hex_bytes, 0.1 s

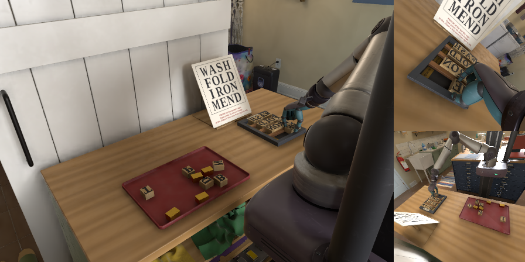R 368 601 1077, -1 100 1, -60 -1 80, 21, tips 15 23 124, 15 73 125, 7 45 63, -10 42 56, -22 42 51. Base. Camera 636, -2 49 87, 100 3 0

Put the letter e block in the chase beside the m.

800800800800800800BE58008008007F48137FF800800800800800800800800800800800800
